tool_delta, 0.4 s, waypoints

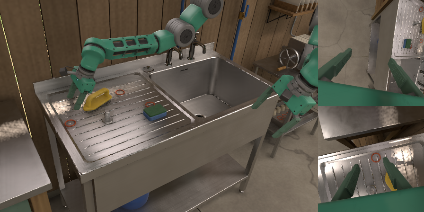R -307 669 950, -40 91 -9, -55 -16 82, 63. L 366 517 695, -39 91 13, -39 -29 88, 104. Base. Camera 800, 4 57 82, 100 -6 0

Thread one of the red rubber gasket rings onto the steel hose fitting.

R497524570489518553501 L500500500 B500500500
